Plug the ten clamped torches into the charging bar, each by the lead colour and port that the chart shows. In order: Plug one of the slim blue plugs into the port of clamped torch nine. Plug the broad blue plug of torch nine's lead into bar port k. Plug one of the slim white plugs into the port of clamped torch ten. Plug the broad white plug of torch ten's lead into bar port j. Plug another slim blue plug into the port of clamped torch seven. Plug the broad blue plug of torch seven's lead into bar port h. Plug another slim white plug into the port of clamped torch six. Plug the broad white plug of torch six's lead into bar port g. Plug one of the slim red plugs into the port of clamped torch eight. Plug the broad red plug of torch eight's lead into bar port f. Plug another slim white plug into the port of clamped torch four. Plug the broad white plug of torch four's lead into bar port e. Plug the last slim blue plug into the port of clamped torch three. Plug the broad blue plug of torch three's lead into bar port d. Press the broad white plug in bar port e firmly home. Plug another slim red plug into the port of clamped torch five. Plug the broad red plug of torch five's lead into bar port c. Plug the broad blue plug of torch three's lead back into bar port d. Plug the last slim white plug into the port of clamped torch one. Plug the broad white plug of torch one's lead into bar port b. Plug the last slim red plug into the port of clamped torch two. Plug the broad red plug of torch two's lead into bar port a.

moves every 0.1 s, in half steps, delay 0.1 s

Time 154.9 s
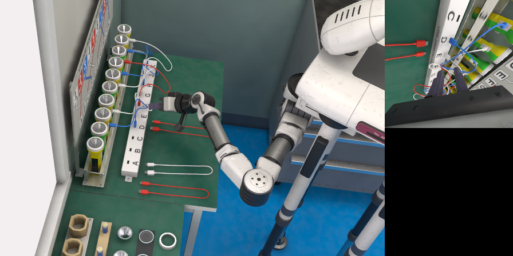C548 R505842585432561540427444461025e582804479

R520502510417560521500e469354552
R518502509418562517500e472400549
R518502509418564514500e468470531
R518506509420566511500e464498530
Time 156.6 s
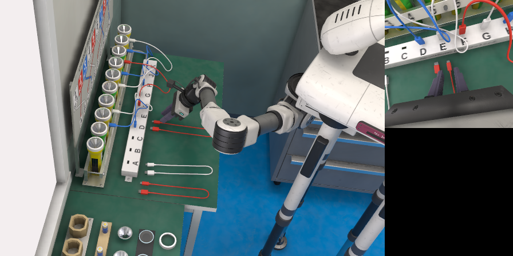C548 R514861589444582505508499600025e558780502

R480524502
R483522502
R489520501
R490518500
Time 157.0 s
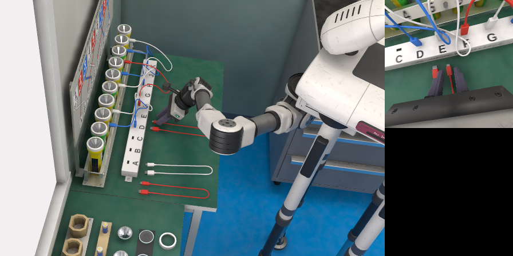C548 R510866589444582505508499600025e556783504

R494512501
R499504502
R500502500500500500475
hold
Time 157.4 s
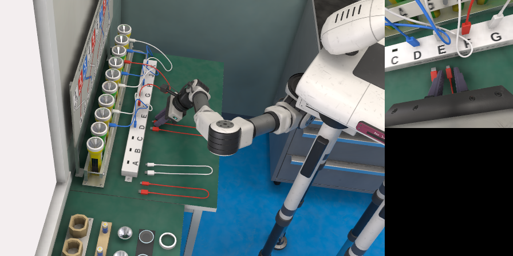C548 R509868589443582505508499600025e556784504

hold
hold
hold
hold
R501500498
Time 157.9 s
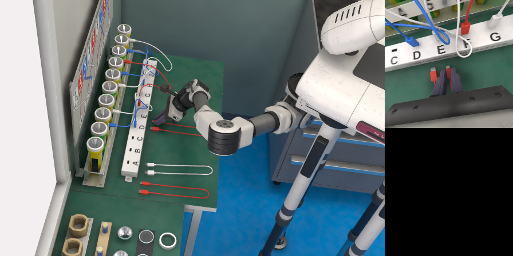C548 R509868590443582505508499600011e555784504

R511494499
R522484497
R532476498
R540476498
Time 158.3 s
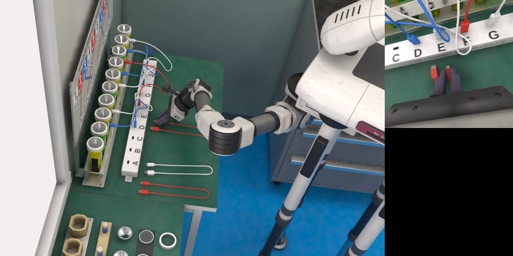C548 R512866589443582505508499600011e556783503

R535480497
R527486498
R514494498
hold
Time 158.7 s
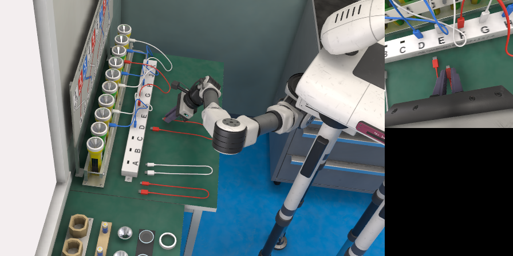C548 R519862589443582505508499600011e559779502

hold
R498478506500490500500
R494454513500478500500
R491430518498464499500e473492537
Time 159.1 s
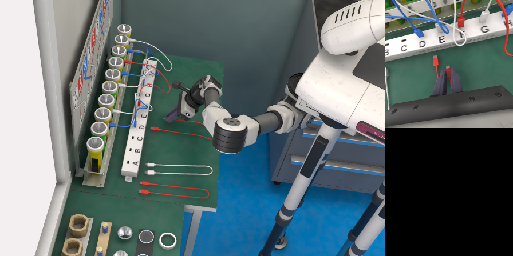C548 R519860589443582503505499600011e558778503

R484416520500456500500e467502545
R467414520499456502500e469488552
R446422514499460502500
R424442506499470502500
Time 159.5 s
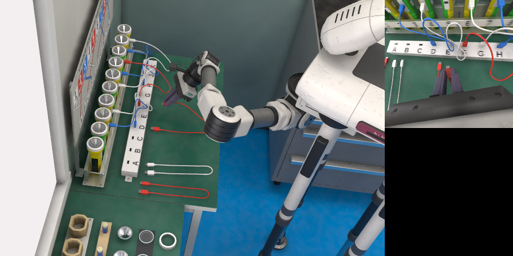C548 R515843593445582486475500597011e552776512

R409462499500486503500
R406486490502518501500
R412504482501548498500
R418518478500562500500
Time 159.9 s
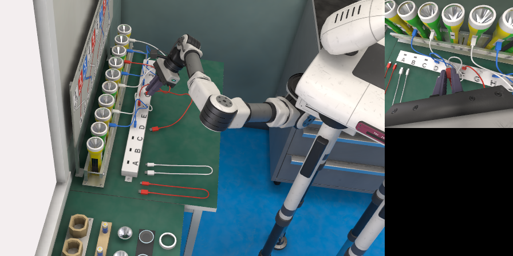C548 R494834593446583484472500596011e552775514

R424526483500560503500
R439526490502540504500
R455520495502520504500
R476512499
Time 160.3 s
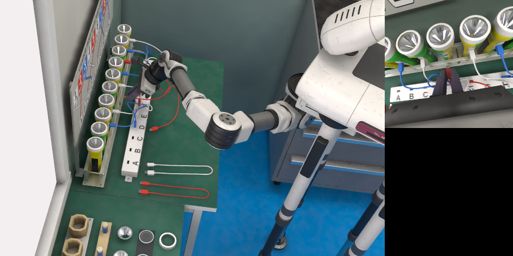C548 R479839590443582505507499600011e554782507

hold
hold
hold
hold
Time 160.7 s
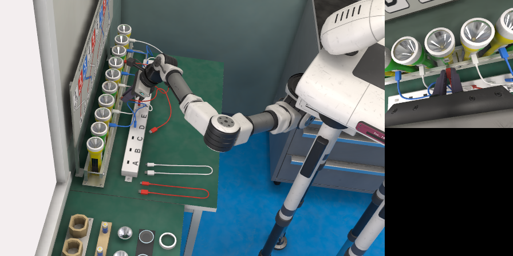C548 R478840590442582506509499600011e554783507

hold
hold
hold
hold
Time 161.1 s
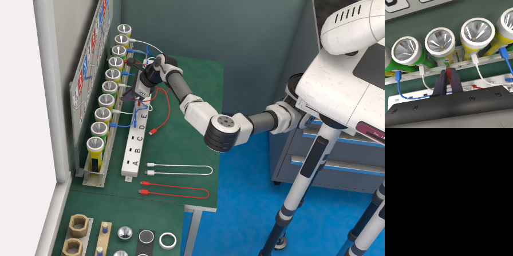C548 R478840590442582506509499600011e554783507

hold
hold
R496500499
R492500501
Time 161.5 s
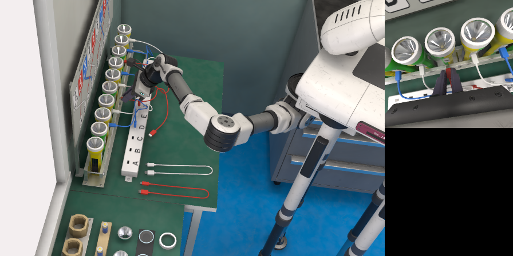C548 R477840590442582506509499600011e554783507

R490500503498500499500
R492500501
R490500500
R487500500
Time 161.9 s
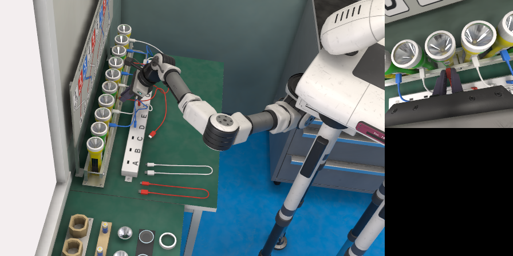C548 R476840590443582505509500600011e553783508

R489500501
R490500500
R487500500
R484500500
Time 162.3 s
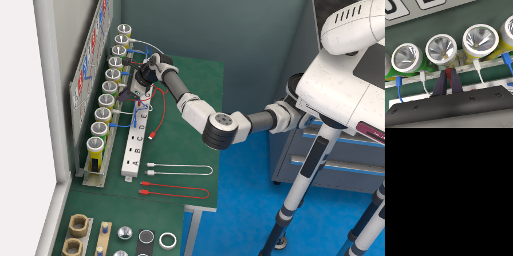C548 R474840590443582505509500600011e552783509

R484500500500500503500
R484502500
R486502499
R491500498
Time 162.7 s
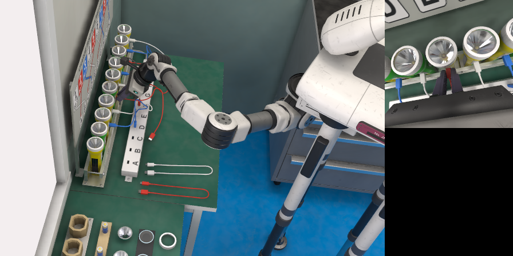C548 R472840590444582505509500600011e552783510

R498500499
R503500500
R506500499
hold
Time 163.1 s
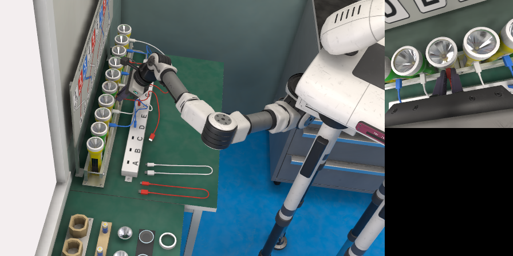C548 R472840590443582505509500600011e552783509

hold
hold
hold
R506500499498500499513
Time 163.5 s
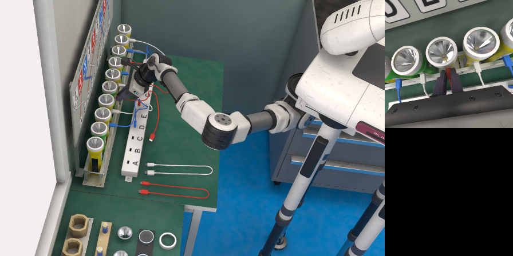C548 R472840590442581505509500600011e552783509

hold
hold
R506500499501500498500
hold
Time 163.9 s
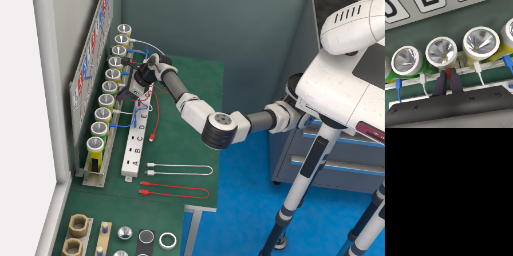C548 R473840590442581505509500600024e552783509

hold
R503492500
R514476498
R531468494500490497500
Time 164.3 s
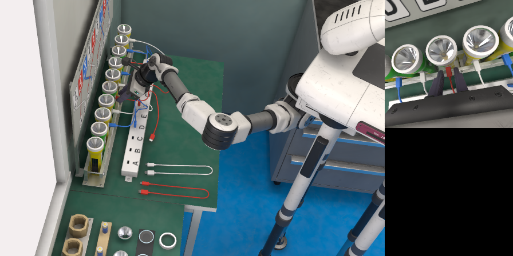C548 R474839590442582505509500600024e553782508

R551476487500466490500
R565492480501444486500e495476519
R569512473500426484500
R568526469496416489500
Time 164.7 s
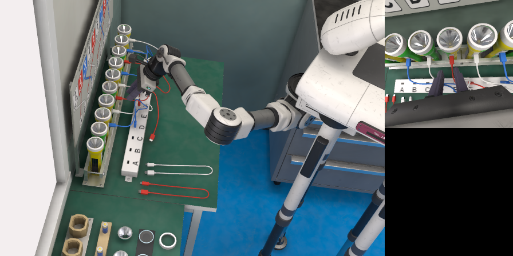C548 R483835587448585493486499599024e554777510

R570532469492412497500
R569536470488412503500
R565544470483414512500
R555556475480424515500
